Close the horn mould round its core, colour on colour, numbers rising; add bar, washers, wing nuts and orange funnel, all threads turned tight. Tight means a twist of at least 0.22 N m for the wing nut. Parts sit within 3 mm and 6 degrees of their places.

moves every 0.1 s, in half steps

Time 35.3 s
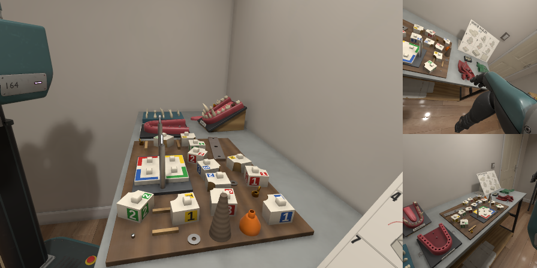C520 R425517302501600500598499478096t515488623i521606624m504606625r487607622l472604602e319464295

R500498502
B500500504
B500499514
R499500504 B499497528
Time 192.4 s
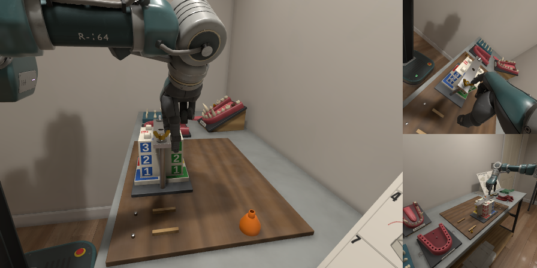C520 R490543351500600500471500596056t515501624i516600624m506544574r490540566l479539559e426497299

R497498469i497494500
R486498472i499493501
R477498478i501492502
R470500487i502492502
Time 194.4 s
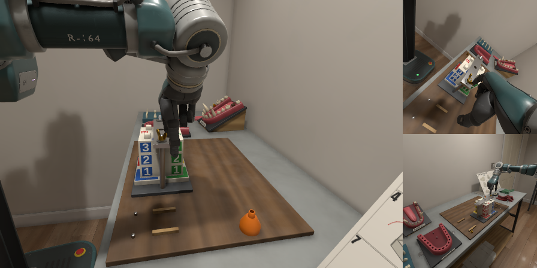C520 R490543347500600500472500596055t515501624i512598624m506544574r490540566l479539559e424499297

R469498489i501492502
R468500499i503493502
R477500503
Ri503499501
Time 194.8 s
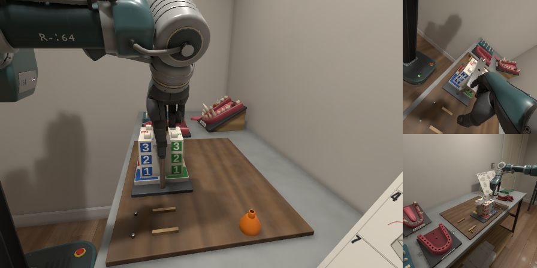C520 R485543345500600500472500596051t515501624i513590626m506544574r490540566l479539559e420499294

Ri502501500
Ri502502500
R495498503i501503499
R488498512i501504499
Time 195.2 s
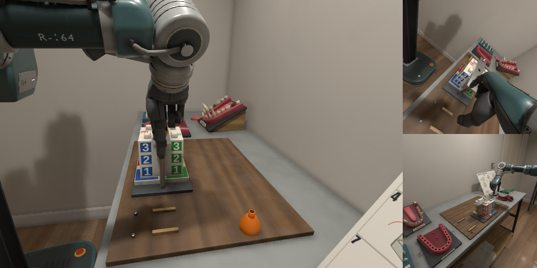C520 R484543345500600500472500596051t515501624i516589626m506544574r490540566l479539559e420499294

R483498522i500505499
R486500528i500507499
R495500530
R508498528i500507499
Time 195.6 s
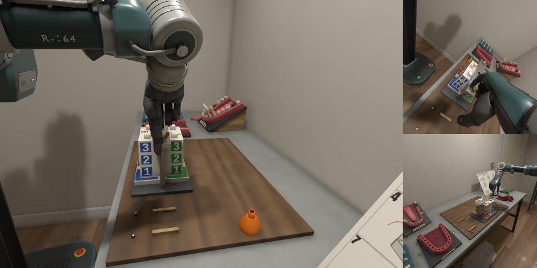C520 R482543350500600500472500596051t515501624i516590626m506544574r490540566l479539559e420499294

R516498525i499507499e520490515
R524498516i498507499
R528498504i498506499
R527500494
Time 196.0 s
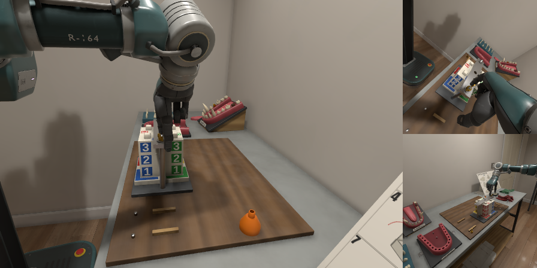C520 R487543354500600500472500596055t515501624i516597625m506544574r490540566l479539559e425498298

R523500483i497500500
R514498476
R505498470i498495501
R492498471i499493501
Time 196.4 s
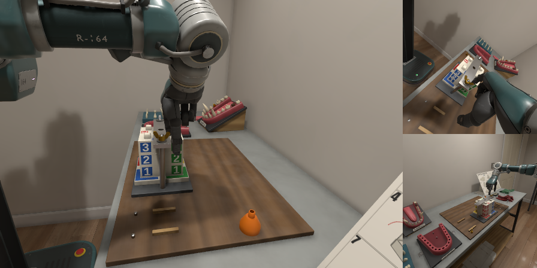C520 R491543349500600500472500596057t515501624i514601624m506544574r490540566l479539559e426498299

R482498475i500491502
R472500482i501490502
R467500491i502490502
R465500503
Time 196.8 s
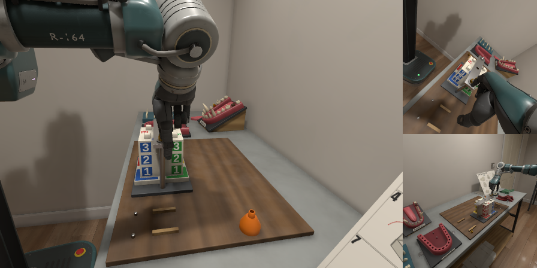C520 R487543345500600500472500596052t515501624i513592626m506544574r490540566l479539559e421498295

R469500516
R478500525i502500500
R487500530i502503500
R499500530i502505499
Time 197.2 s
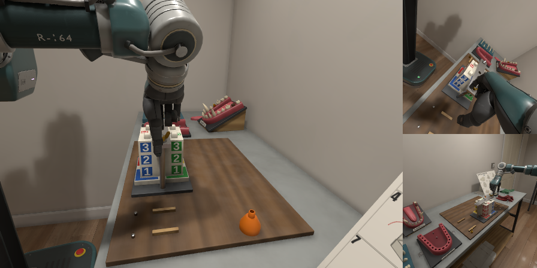C520 R482544349500600500472500596049t515501624i515586626m506544574r490540566l479539559e419499294

R508500528i501506499
R517498521i500508499
R524498516i499509499
R519498509i498508499
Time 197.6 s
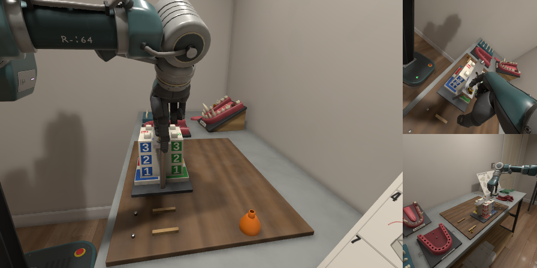C520 R485544353500600500472500596052t515501624i518592626m506544574r490540566l479539559e424498297

hold
Ri497503499
Ri497500499
Rt500502499i497499500e500512500
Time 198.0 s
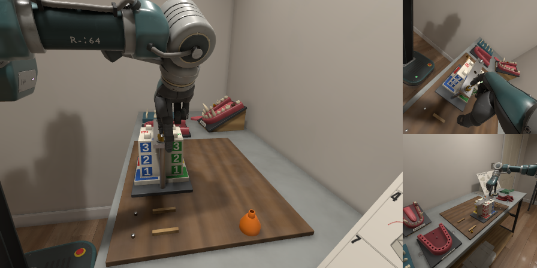C520 R486544354500600500472500596055t515501624i516597625m506544574r490540566l479539559e424498297

R497490506t500507495i498498501
R494482513500498500500t501513487i499497501
R490488527500492500500t501512484
R484500536500488500500t501509488i500499500
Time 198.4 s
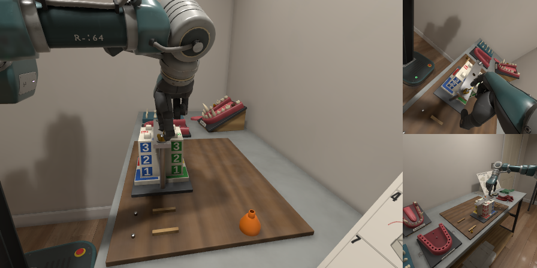C520 R486542357500600500469500595040t516514613i515594625m506544574r490540566l479539559e426500298

R485504534500488500500t500511494i500501500
R486502526500492498500t499501500i500498500
R492502513t500502499i501490501m500500498r500500499l500500499
R495500503t501502499i500496500m500499500r499500500l500500501
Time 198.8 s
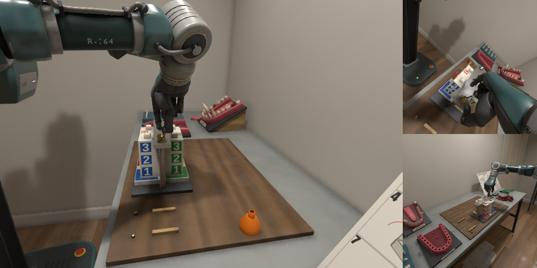C520 R484543362501600500463500593033t516520608i515591626m506544574r490540566l479539559e427500299

Ri500493491r500500501l500500501
Ri500491483m500500501r500500501
Ri501490483
Ri501491490
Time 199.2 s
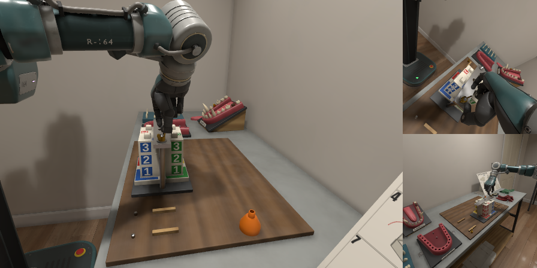C520 R484543362501600500463500593024t517523606i515580613m506543574r490540566l479539560e427500299

Ri502490497l500500499
Rt499499499i500499499m500500499r500500499
Rt500504499i500498499m500500497r500500497l500500498
Rt500501500i500497500m499500500r500500499l501500500
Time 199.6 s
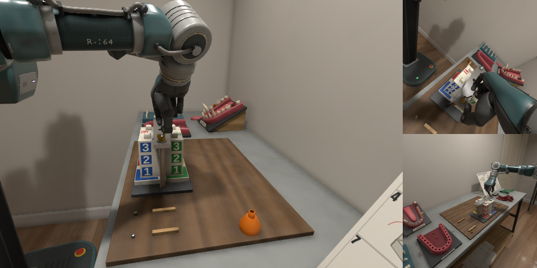C520 R484543362501600500463500593020t517523606i517573607m506544573r490540565l478539559e427500299

Rt500498500i500499500m500500501r500500501
Rt500501500i500497500m500499500r500500501l501500500
R496500501t500501500i500498500m500500501r500500501l500500501
R496512501500504502500t501504501i501496501
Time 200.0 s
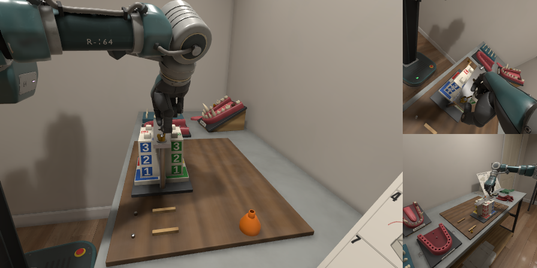C520 R484543362501600500463500593016t517525606i517569607m506543573r490540566l479539559e427500299

R498526502500506502500t501504501i501496501
R498530502500506500500i500495500
R498526502i500495500
R498516502t500502500i500495500
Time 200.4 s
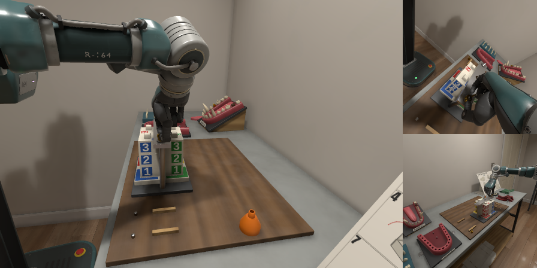C520 R484548362500600500467500594010t518529607i518564608m506543574r490540566l479539560e426501299

Rt500502500i501495500
R498506500t500498500i501495500
Ri501495500
Rt500498499i501495500
